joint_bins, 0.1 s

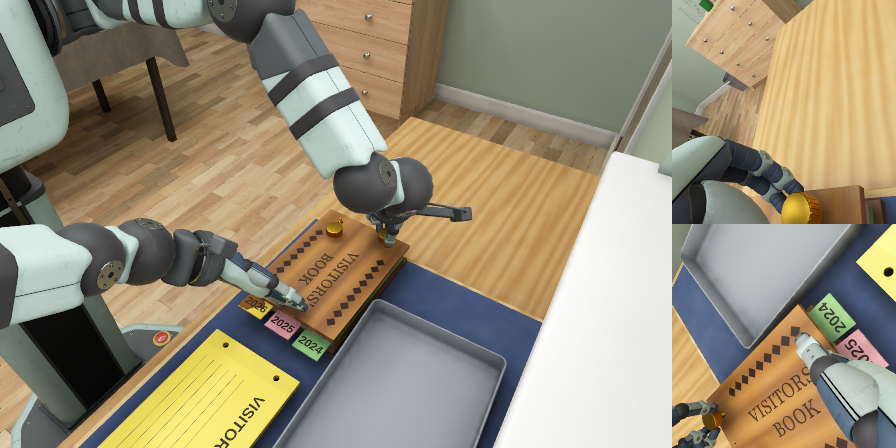R joints 92 8 58 106 7 28 79, 435 178 145, 19 98 -3, 33 -9 -94, 25, tips 47 87 62, 22 121 81, 4 128 87, -15 121 82. L joints 103 2 10 65 63 -48 86, 495 337 77, -1 0 -100, 63 -77 -1, 20, tips 13 -24 104, 20 -57 105, 5 -56 105, -9 -35 49. Torso joints 732. Base. Camera 717 -154 595, -40 61 -68, 84 55 1

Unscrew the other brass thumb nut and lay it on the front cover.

127 128 128 128 128 128 127 87 128 128 128 128 128 128 129 127 127 128 128 128 118 123 102 108 110 84 157 16 128 128 128 128 128 128 128 128 128 128 128 128 128 128 128 128
